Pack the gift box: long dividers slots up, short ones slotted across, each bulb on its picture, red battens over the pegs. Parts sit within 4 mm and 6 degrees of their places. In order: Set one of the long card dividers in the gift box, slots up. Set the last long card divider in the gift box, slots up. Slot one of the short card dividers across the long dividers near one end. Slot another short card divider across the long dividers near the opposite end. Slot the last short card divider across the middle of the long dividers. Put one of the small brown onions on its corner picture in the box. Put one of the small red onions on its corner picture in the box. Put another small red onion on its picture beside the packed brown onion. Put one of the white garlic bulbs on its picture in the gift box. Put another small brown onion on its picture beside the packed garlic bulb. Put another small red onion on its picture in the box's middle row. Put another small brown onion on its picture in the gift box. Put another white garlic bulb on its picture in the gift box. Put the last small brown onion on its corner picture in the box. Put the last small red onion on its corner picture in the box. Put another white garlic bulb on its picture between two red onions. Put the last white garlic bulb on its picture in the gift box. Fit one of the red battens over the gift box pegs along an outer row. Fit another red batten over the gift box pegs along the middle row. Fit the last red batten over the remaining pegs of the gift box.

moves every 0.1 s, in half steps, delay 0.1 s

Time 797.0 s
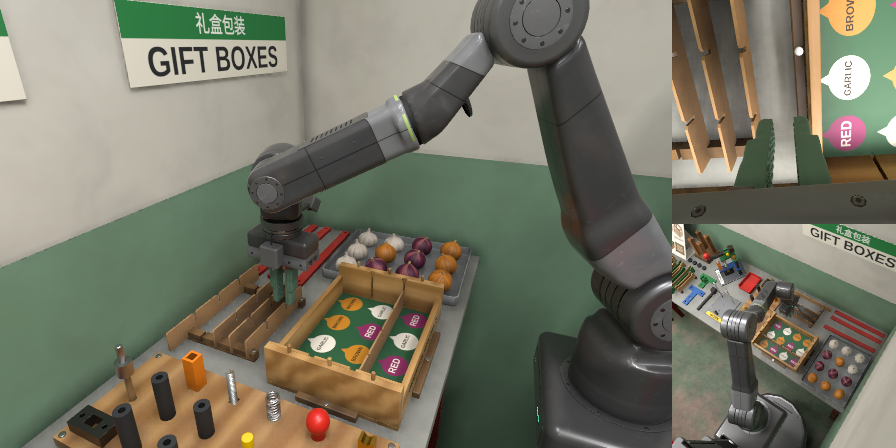C524 R474601403497600501591503458014e551494380

R387506543503500503500
R387512543504500505500
R402518537
R427522528501500504500
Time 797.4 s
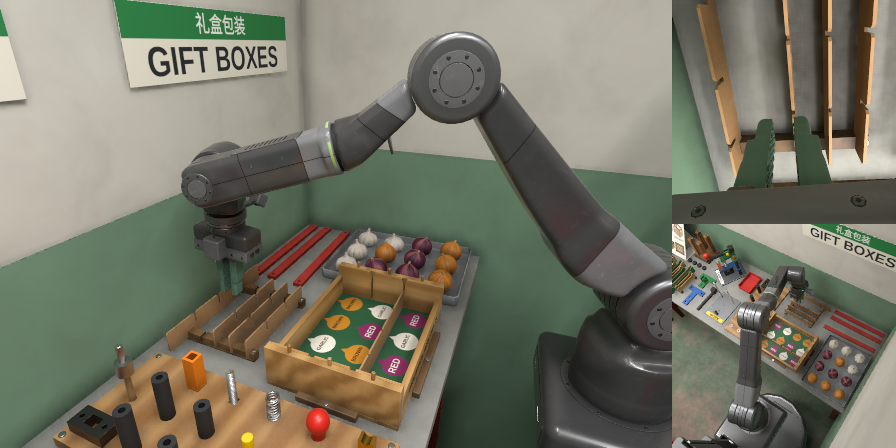C524 R449603412495600503590505458014e534510385

R455518516
R483508507
hold
hold
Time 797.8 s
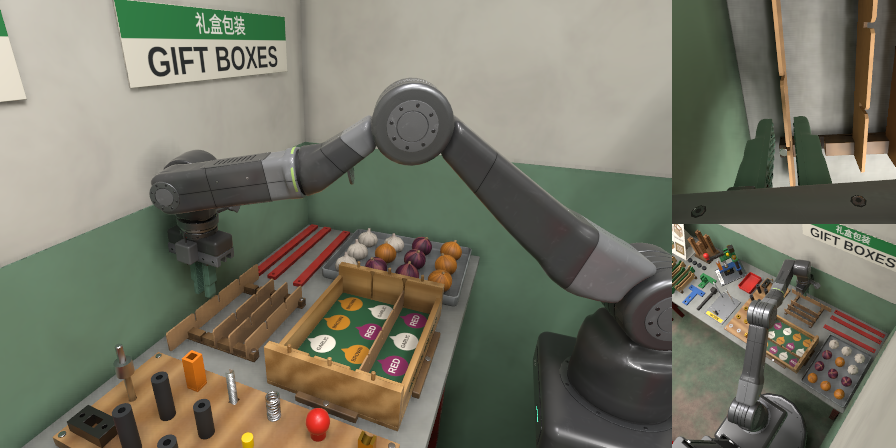C524 R437607416494600503590506458014e525521387

hold
R502516499
R502532499
R502538499
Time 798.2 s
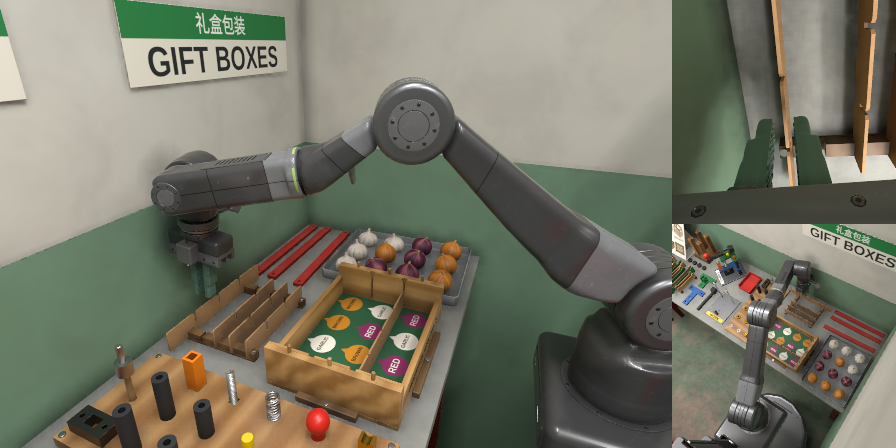C524 R438608416494600503590507458014e525521387

R502532499
R504520499
hold
hold
